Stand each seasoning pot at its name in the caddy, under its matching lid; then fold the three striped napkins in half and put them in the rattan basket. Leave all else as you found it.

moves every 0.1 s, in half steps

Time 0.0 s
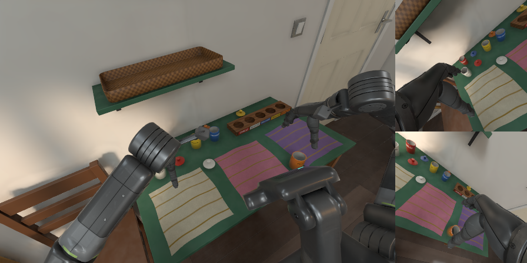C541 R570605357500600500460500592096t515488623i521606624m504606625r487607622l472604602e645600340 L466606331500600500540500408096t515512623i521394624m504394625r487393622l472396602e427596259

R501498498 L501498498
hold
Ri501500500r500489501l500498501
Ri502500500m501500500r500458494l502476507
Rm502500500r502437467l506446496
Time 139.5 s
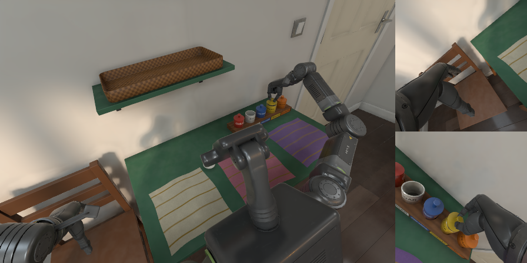C541 R589640466496600504439494579004t515533625i516558626m507545563r490543556l478542551e630628381 L408624298500600500548500412096t515512623i521394624m504394625r487393622l472396602e408633225

R501506498
R501506498
R499506497e503498499
R499506497e503496497
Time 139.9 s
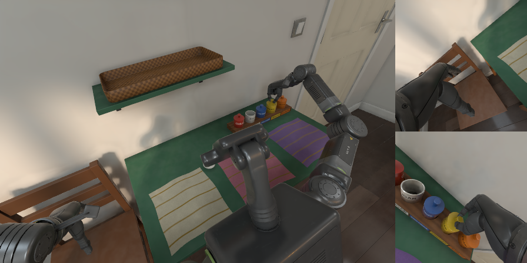C541 R589642466496600504439494579004t515533625i516558626m507545563r490543556l478542551e631629380 L408624298500600500548500412096t515512623i521394624m504394625r487393622l472396602e408633225

R501504498
R501504498
R501508498
R501506498
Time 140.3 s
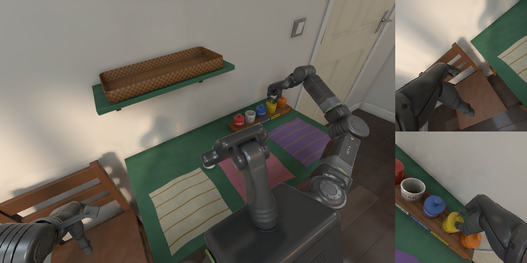C541 R589643466495600505439493579004t515533625i516558626m507545563r490543556l478542551e632628379 L408624298500600500548500412096t515512623i521394624m504394625r487393622l472396602e408633225

R501496498
hold
hold
R501498498
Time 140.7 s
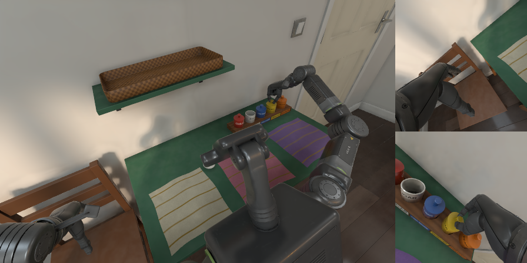C541 R589643466495600504439494579004t515533625i516558626m507545563r490543556l478542551e632628380 L408624298500600500548500412096t515512623i521394624m504394625r487393622l472396602e408633225

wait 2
Rt501507498i501494498
R501498498t500499500i500499500
Ri500501500
Rt500499500i500502500
Rt500498500i500502500
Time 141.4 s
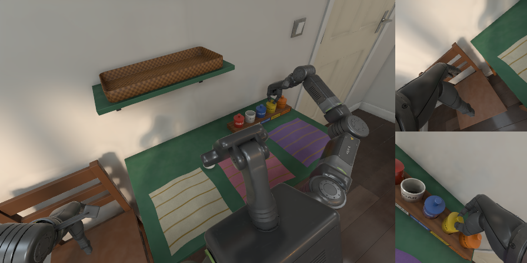C541 R589643466495600504439494579006t515531625i516560626m507545563r490543556l478542551e632628380 L408624298500600500548500412096t515512623i521394624m504394625r487393622l472396602e408633225

Rt500497500i499503500
Rt500493499i499508499m500499504r500498503l501498502
Rt500495499r500499503l500499503
Rt500498500m500499508r500498507l501498505
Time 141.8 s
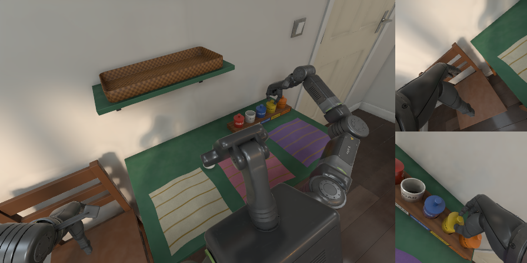C541 R589643466495600504439494579015t515525624i515566625m507544566r490542559l478541553e632628380 L408624298500600500548500412096t515512623i521394624m504394625r487393622l472396602e408633225

Rm500500505l500499504
Rm499501504r500500503
Rm499500502r500500502l500500502
Rm500500502r500500502
Ri500499500m500500502l501500502
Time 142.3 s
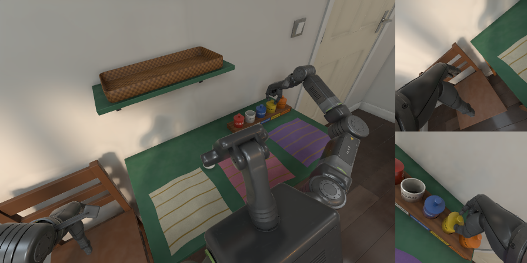C541 R589643466495600504439494579016t515526625i515569625m506544572r490541564l478540558e632628379 L408624298500600500548500412096t515512623i521394624m504394625r487393622l472396602e408633225

Rm500500502r500500501
R501496498m500500502
R501484498l500499501
R500470496t500499500i500501500
R490456488499498497500
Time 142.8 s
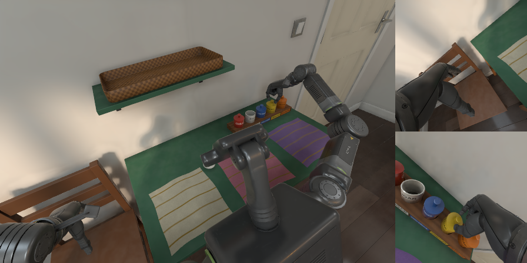C541 R589641465495600504440494579016t515526625i515568625m506544574r490541566l478539560e631628380 L408624298500600500548500412096t515512623i521394624m504394625r487393622l472396602e408633225

R478452474
R459464452497494497500
R446482434497494497500
R437494424497492497500
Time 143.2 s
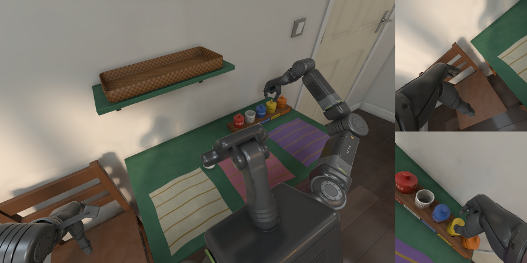C541 R582634457498600503437496577017t515525625i515569625m506544574r490541566l478539560e631626380 L408624298500600500548500412096t515512623i521394624m504394625r487393622l472396602e408633225

R436498422497492497500
R434500421496492499500
R435502424496494499500e509494493
R433502423496492499500e501494496
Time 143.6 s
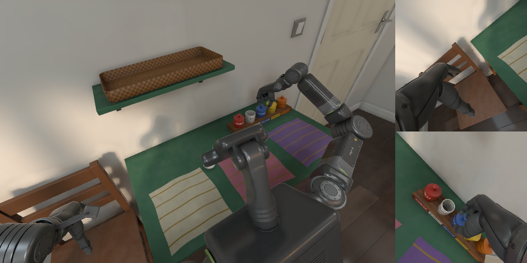C541 R569635442500600501433499574017t515525625i515569625m506544574r490541566l478539560e634627378 L408624298500600500548500412096t515512623i521394624m504394625r487393622l472396602e408633225

R434502425498492499500e497496503
R429506428498492499500e490498509
R428510436498492499500e484496513
R424512436497490501500e481494516
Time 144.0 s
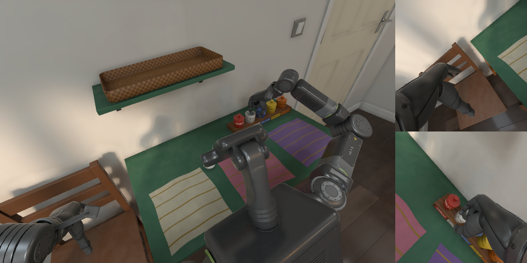C541 R557636429501600500430500571017t515525625i515569625m506544574r490541566l478539560e632626379 L408624298500600500548500412096t515512623i521394624m504394625r487393622l472396602e408633225

R426512437499490502500
R427514438500490500500
R425514439500490500500
R424514436499490502500
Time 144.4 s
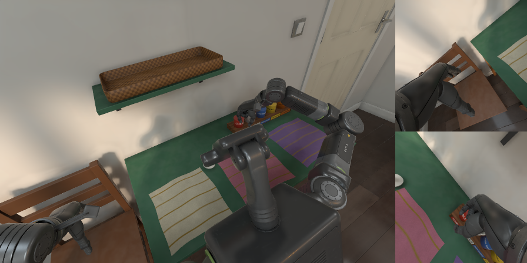C541 R540639415501600500425500566017t515525625i515569625m506544574r490541566l478539560e627625383 L408624298500600500548500412096t515512623i521394624m504394625r487393622l472396602e408633225

R427512438499492502500e458486527
R427512438500492500500e451482528
R425512439500490500500e444482530
R426512437500490500500
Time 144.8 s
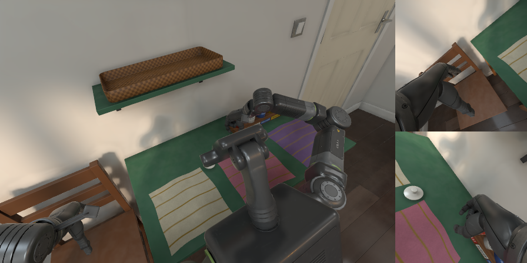C541 R524642403501600500421500561017t515525625i515569625m506544574r490541566l478539560e618622389 L408624298500600500548500412096t515512623i521394624m504394625r487393622l472396602e408633225

R426514437499490502500
R427514438499492502500
R425514439499492502500
R427516440500492500500e423482522
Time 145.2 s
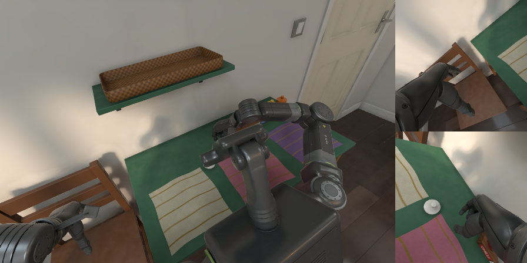C541 R509645391500600500417500556017t515525625i515569625m506544574r490541566l478539560e604619394 L408624298500600500548500412096t515512623i521394624m504394625r487393622l472396602e408633225

R432518442500492500500
R444524451500494500500
R457530462499496502500
R474528477
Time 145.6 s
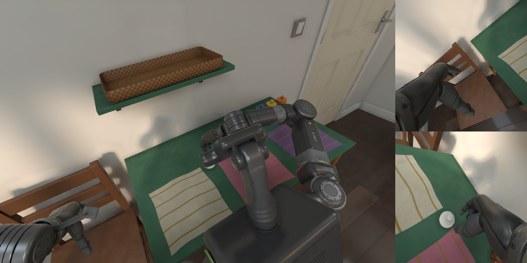C541 R497650381501600500415501552017t515525625i515569625m506544574r490541566l478539560e590618397 L408624298500600500548500412096t515512623i521394624m504394625r487393622l472396602e408633225

R486522486
R494510493
hold
hold
